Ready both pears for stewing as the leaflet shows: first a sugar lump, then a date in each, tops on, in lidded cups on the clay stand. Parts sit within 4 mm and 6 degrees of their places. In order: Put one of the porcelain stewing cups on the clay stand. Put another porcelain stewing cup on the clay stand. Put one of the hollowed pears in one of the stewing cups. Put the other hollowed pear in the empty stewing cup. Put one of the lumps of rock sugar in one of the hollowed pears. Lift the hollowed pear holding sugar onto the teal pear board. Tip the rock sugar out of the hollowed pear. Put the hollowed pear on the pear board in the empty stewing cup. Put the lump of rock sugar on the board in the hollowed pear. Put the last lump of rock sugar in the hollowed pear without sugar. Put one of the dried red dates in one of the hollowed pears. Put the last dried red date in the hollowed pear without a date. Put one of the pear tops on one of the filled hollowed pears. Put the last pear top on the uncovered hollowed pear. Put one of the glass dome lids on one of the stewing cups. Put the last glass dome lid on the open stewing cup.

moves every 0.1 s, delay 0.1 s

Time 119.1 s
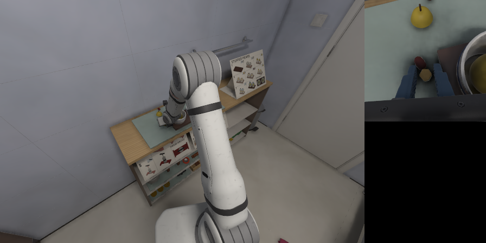C545 R475660410473579555590500544026e510539327

hold
R500500500
hold
hold
hold
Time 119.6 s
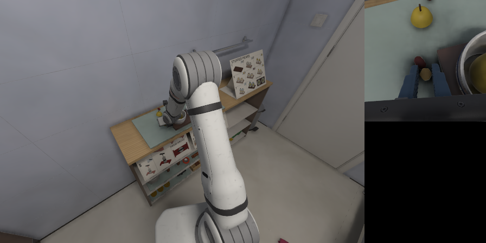C545 R475660410473579555590500544020e510539327

R500489500
R500476500
R500465500501502502500
R500459500501505503500
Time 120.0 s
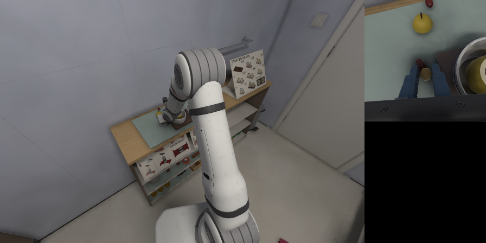C545 R475651410472578556590501543020e512535321

R502453501502508503500
R504449503503510503500
R508453505504512503500
R511459506504513503500
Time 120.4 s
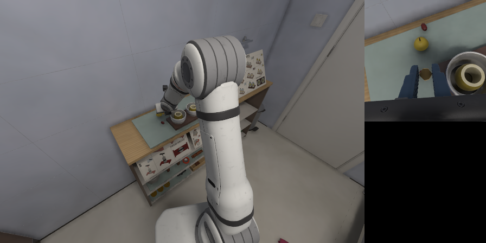C545 R477631411477574563595504530020e516527309

R517466508504514502500
R526475511504516501500
R532491513501517501500
R533511513497518500500
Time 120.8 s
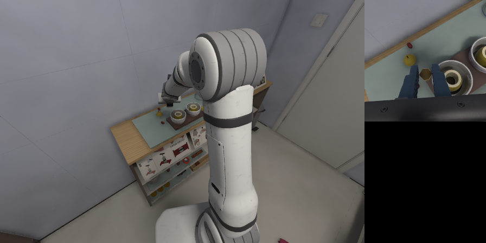C545 R486621414489571570599505511020e518524304

R529529510495517498500
R521543506494514497500
R513543503494511497500
R506534501495507497500
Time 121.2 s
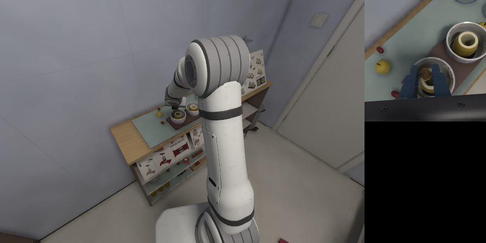C545 R497634418506576564599503488020e517528312

R502522499497503498500
hold
R501502499
hold
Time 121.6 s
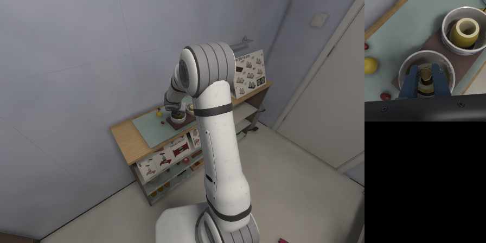C545 R498642418511578561599500483020e514533319

hold
R500502500500500500509
R500505500
R500507500
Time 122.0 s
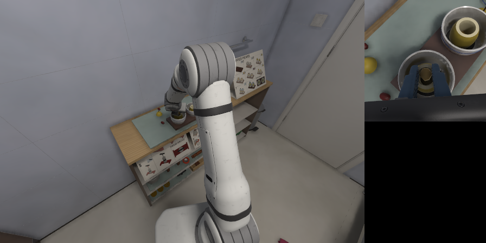C545 R498643418511578561599500483021e514533320

R500506500500500500510
R500503499500500500503
R500500499500500500505
hold
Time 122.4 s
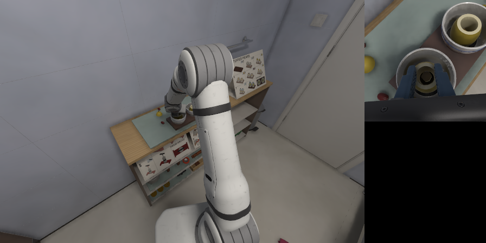C545 R498645418511578561599500483024e514534320

hold
hold
R500500500
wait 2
R497490499500501500500
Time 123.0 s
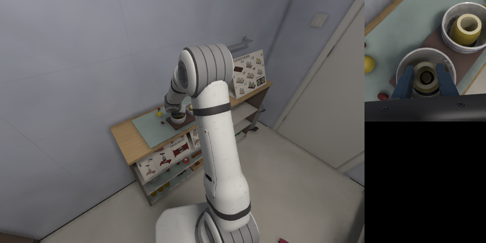C545 R498645418511578561599500483034e514534320

R491482497500503500500
R477485491500507500500
R464496485500512500500
R458506483500516500500
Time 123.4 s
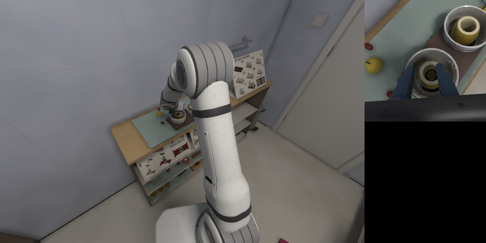C545 R491640415515578560597500476034e508533317

R458512483500518500500
R459519483500518500500
R462524484500517500500
R474525489500513500500
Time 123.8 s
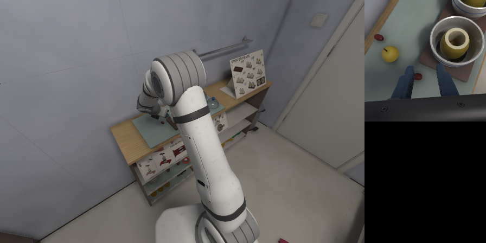C545 R473646408530578554587500451034e494541320

R487521494500507500500
R496512498500503500500
hold
R500500500
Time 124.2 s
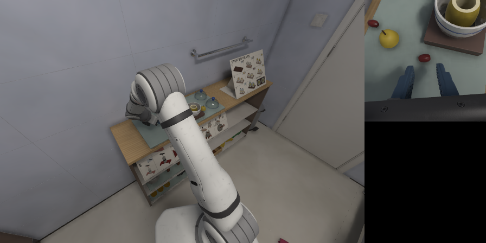C545 R467653406536578551582500442034e489545322

hold
R501500501
R504504506500499500500
R508509512
R510514515500499500500
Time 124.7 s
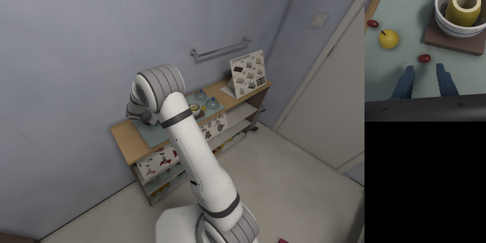C545 R469655408535578551582500443034e489547324

R510517515500499500500
R507515512
R506511508
R502505503
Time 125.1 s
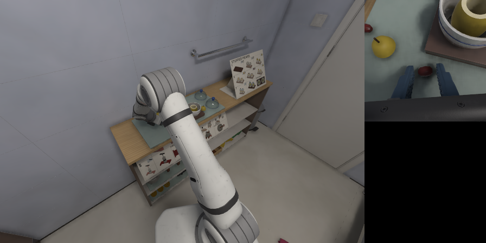C545 R472661413535578551583500444034e489550328

R501501501
R500500500
R500500500500499500487
hold
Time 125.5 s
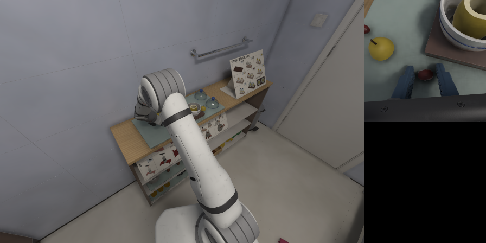C545 R473662414535578552583500444034e489551329

hold
hold
hold
hold
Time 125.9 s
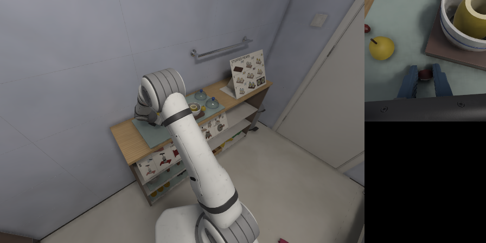C545 R473662414534578552583500445023e490551329

R500489500
R500478500501499500500
R500473501503493500500
R499476502505487500500
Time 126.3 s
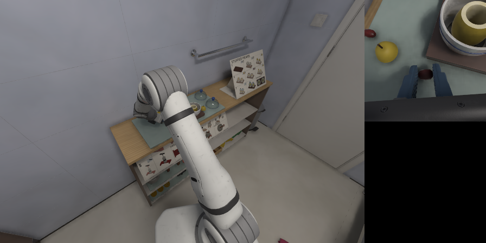C545 R473656414533578553584501446023e491548327

R499478503505484501500
R500480502504483501500
R501482502503483501500
R502483502502483501500
